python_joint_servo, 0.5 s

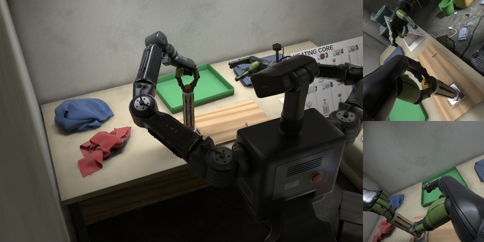R joints 93 59 -80 128 46 -42 133, 490 -62 291, 24 91 -34, 97 -26 -1, 89, tips 15 -6 124, 23 98 127, 6 99 125, -10 40 66, -22 39 59. L joints 102 30 -77 62 125 -95 -59, 523 129 260, 0 0 -100, 18 98 0, 20, tips 16 -29 125, 24 -65 126, 6 -64 125, -10 -42 59, -21 -40 54. Torso joints 324. Base. Camera -787 631 1180, 74 -27 -62, -37 -93 -4
right.servo_j([1.628, 1.024, -1.395, 2.228, 0.808, -0.725, 2.319])
right.gripper.move(0.089)
right.move_thumb(0.015, -0.006, 0.124)
right.move_index(0.023, 0.098, 0.127)
right.move_middle(0.006, 0.099, 0.125)
right.move_ring(-0.010, 0.040, 0.066)
right.move_little(-0.022, 0.039, 0.059)
left.servo_j([1.784, 0.527, -1.345, 1.082, 2.176, -1.652, -1.036])
left.gripper.move(0.020)
left.move_thumb(0.016, -0.029, 0.125)
left.move_index(0.024, -0.065, 0.126)
left.move_middle(0.006, -0.064, 0.125)
left.move_ring(-0.010, -0.042, 0.059)
left.move_little(-0.021, -0.040, 0.054)
torso.move(0.324)
base.move(0.000, 0.000, 0.000)

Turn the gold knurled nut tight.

right.servo_j([1.375, 0.768, -1.405, 2.188, 0.379, -0.850, 2.523])
right.gripper.move(0.079)
right.move_thumb(0.015, 0.006, 0.126)
right.move_index(0.023, 0.098, 0.126)
right.move_middle(0.006, 0.093, 0.125)
right.move_little(-0.021, 0.040, 0.058)
left.servo_j([1.890, 0.740, -1.491, 1.530, 1.899, -1.230, -0.157])
left.gripper.move(0.034)
left.move_thumb(0.015, -0.023, 0.125)
left.move_index(0.023, -0.072, 0.125)
left.move_middle(0.006, -0.071, 0.125)
left.move_ring(-0.010, -0.043, 0.063)
left.move_little(-0.022, -0.039, 0.058)
torso.move(0.328)
